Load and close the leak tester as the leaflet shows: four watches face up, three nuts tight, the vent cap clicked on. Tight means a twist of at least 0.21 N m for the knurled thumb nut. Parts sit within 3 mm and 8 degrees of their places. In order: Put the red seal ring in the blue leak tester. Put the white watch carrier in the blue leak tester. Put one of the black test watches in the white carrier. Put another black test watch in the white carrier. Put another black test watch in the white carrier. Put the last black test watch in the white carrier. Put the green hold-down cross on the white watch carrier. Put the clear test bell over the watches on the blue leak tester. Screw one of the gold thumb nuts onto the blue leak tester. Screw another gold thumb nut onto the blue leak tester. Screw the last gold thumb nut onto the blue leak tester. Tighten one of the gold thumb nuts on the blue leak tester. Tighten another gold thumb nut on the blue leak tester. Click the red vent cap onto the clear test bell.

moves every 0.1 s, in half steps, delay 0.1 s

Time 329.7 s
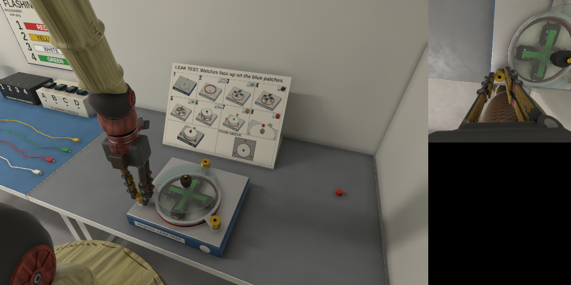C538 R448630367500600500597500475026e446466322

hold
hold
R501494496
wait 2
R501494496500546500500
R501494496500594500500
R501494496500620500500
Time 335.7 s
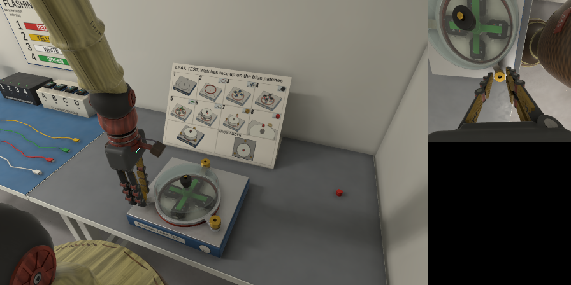C538 R448630366501600499474499403032e446466322

R502496498500380502500
R502496498500380502500
R502496498502380500500
R500496498502380500500
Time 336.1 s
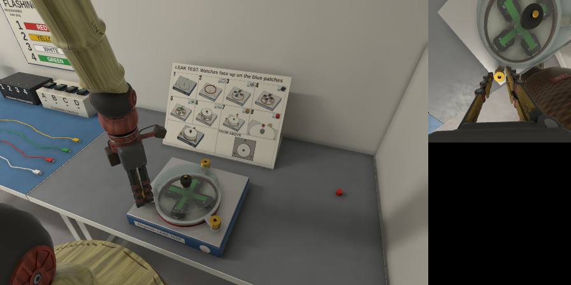C538 R448630366500600500563500422032e446466322

R497496496500388500500
R500496500500428500500
R502498500500470500500
hold
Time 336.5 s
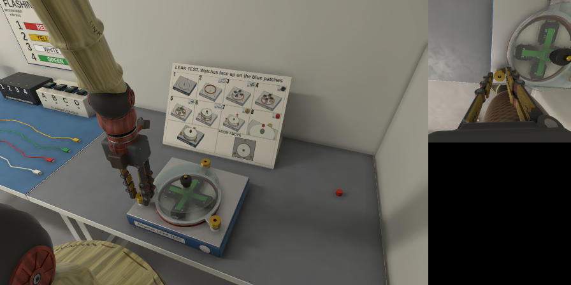C538 R448630367501600500597500475032e446466322

R499496496500500500468
hold
hold
R502498498
